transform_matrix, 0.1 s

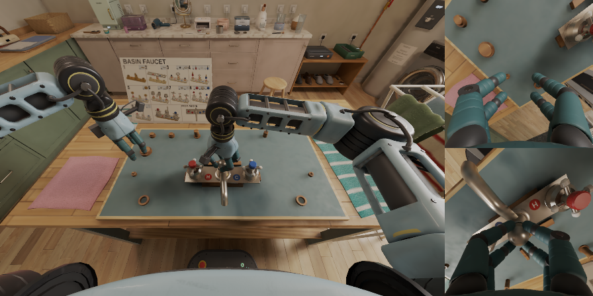R 399 -1 120, -1 0 -100, 55 83 0, 9, tips 19 -12 130, 19 13 130, -19 12 130, -19 -12 130. L 420 279 172, 0 0 -100, -63 -78 0, 40, tips 18 28 132, 19 -28 131, -19 -28 131, -19 28 131. Base. Head 0 51. Camera 131 1 535, 63 0 -78, 0 -100 0
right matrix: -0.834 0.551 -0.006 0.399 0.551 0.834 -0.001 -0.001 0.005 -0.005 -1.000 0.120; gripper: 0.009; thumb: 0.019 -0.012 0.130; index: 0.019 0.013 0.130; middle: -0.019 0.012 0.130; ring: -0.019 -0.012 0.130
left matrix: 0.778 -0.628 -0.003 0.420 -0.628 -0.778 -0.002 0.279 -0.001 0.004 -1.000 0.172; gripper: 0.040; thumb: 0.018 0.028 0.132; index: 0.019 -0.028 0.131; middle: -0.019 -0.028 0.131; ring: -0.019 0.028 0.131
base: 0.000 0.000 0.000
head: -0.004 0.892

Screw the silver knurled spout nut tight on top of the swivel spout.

right matrix: -0.384 0.923 -0.007 0.399 0.923 0.384 0.001 -0.001 0.004 -0.006 -1.000 0.123; gripper: 0.000; thumb: 0.019 0.000 0.124; index: 0.019 -0.009 0.119; middle: -0.019 -0.007 0.120; ring: -0.019 0.008 0.120
